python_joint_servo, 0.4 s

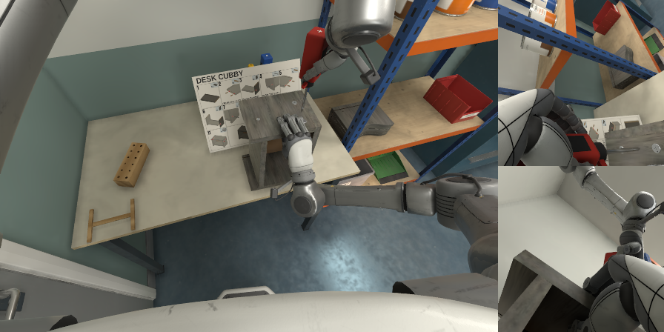R joints 33 45 -81 92 -93 -86 135, 585 -147 1097, 99 16 0, 0 0 100, 11, tips 16 32 134, 25 59 136, 8 59 135, -10 60 131. L joints 118 11 -95 75 -105 63 -142, 603 -209 1241, 37 38 -85, -66 75 5, 35, tips 14 -25 133, 22 -77 136, 6 -76 135, -11 -74 131. Torso joints 887. Base. Head -5 56. Camera 127 -10 1573, 56 -5 -83, -9 -100 0
right.servo_j([0.582, 0.785, -1.411, 1.609, -1.617, -1.498, 2.360])
right.gripper.move(0.011)
right.move_thumb(0.016, 0.032, 0.134)
right.move_index(0.025, 0.059, 0.136)
right.move_middle(0.008, 0.059, 0.135)
right.move_ring(-0.010, 0.060, 0.131)
left.servo_j([2.067, 0.200, -1.651, 1.315, -1.837, 1.093, -2.479])
left.gripper.move(0.035)
left.move_thumb(0.014, -0.025, 0.133)
left.move_index(0.022, -0.077, 0.136)
left.move_middle(0.006, -0.076, 0.135)
left.move_ring(-0.011, -0.074, 0.131)
torso.move(0.887)
base.move(0.000, 0.000, 0.000)
head.move(-0.089, 0.976)

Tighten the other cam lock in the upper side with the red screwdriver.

right.servo_j([0.580, 0.784, -1.411, 1.611, -1.618, -1.500, 2.358])
right.gripper.move(0.000)
right.move_thumb(0.024, 0.088, 0.099)
right.move_index(0.018, 0.026, 0.117)
right.move_middle(0.005, 0.041, 0.124)
right.move_ring(-0.011, 0.050, 0.126)
left.servo_j([2.010, 0.204, -1.658, 1.176, -1.828, 1.033, -2.623])
left.gripper.move(0.020)
left.move_thumb(0.022, -0.080, 0.103)
left.move_index(0.021, -0.041, 0.121)
left.move_middle(0.005, -0.059, 0.128)
left.move_ring(-0.011, -0.066, 0.129)
